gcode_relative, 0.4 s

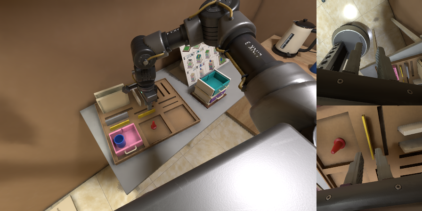R 520 -163 94, 0 0 -100, 100 6 0, 22. L 399 386 347, 0 0 -100, 87 -50 0, 26. Base. Camera 118 -30 640, 55 -26 -79, -42 -91 0

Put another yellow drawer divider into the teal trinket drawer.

T1 G91 G1 X0.5 Y1.5 Z-13.5
